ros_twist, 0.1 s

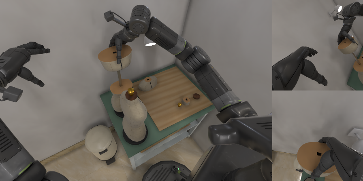R 620 -128 1218, 10 48 -87, 87 -47 -16, 96, tips 4 -15 120, 23 101 123, 3 105 124, -17 106 119, -29 118 91. L 644 145 1316, 33 -47 -82, -47 67 -57, 96, tips 15 12 123, 21 -106 124, 4 -106 125, -13 -107 122, -28 -104 102. Base. Camera 164 170 1640, 44 -41 -80, -72 -70 -3

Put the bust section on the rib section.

right_twist: {linear: {x: -0.006, y: -0.006, z: -0.058}, angular: {x: 0.00, y: 0.00, z: 0.00}}
right_gripper: {position: 0.088}
right_thumb: {thumb_x: 0.000, thumb_y: 0.000, thumb_z: 0.000}
right_index: {index_x: 0.000, index_y: 0.000, index_z: 0.000}
right_middle: {middle_x: 0.000, middle_y: 0.000, middle_z: 0.000}
right_ring: {ring_x: 0.000, ring_y: 0.000, ring_z: 0.000}
right_little: {little_x: 0.000, little_y: 0.000, little_z: 0.000}
left_twist: {linear: {x: 0.001, y: -0.003, z: 0.000}, angular: {x: 0.00, y: 0.00, z: 0.00}}
left_gripper: {position: 0.096}
left_thumb: {thumb_x: 0.000, thumb_y: 0.000, thumb_z: 0.000}
left_index: {index_x: 0.000, index_y: 0.000, index_z: 0.000}
left_middle: {middle_x: 0.000, middle_y: 0.000, middle_z: 0.000}
left_ring: {ring_x: 0.000, ring_y: 0.000, ring_z: 0.000}
left_little: {little_x: 0.000, little_y: 0.000, little_z: 0.000}
cmd_vel: {linear: {x: 0.000, y: 0.000}, angular: {z: 0.00}}
